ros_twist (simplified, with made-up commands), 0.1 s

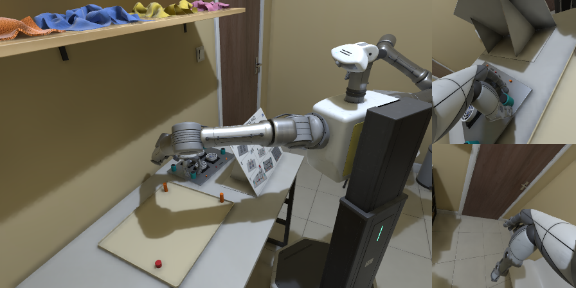R 427 -522 362, 0 0 -100, 100 0 0, 104, tips 9 -10 133, 25 112 135, 7 113 135, -11 113 131. L 494 495 42, -1 0 -100, -10 100 0, 32, tips 15 -27 134, 26 -75 135, 7 -75 135, -11 -44 71. Base. Camera -539 856 819, 78 -38 -49, -46 -89 -5

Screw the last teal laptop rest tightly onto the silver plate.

right_twist: {linear: {x: 0.000, y: 0.000, z: 0.000}, angular: {x: 0.00, y: 0.00, z: 0.00}}
right_gripper: {position: 0.104}
right_thumb: {thumb_x: 0.000, thumb_y: 0.000, thumb_z: 0.000}
right_index: {index_x: 0.000, index_y: 0.000, index_z: 0.000}
right_middle: {middle_x: 0.000, middle_y: 0.000, middle_z: 0.000}
right_ring: {ring_x: 0.000, ring_y: 0.000, ring_z: 0.000}
left_twist: {linear: {x: 0.008, y: -0.004, z: 0.000}, angular: {x: 0.00, y: 0.00, z: 0.00}}
left_gripper: {position: 0.026}
left_thumb: {thumb_x: 0.010, thumb_y: -0.030, thumb_z: 0.000}
left_index: {index_x: 0.000, index_y: 0.044, index_z: 0.000}
left_middle: {middle_x: 0.000, middle_y: 0.030, middle_z: 0.000}
left_ring: {ring_x: 0.000, ring_y: 0.000, ring_z: 0.000}
cmd_vel: {linear: {x: 0.000, y: 0.000}, angular: {z: 0.00}}
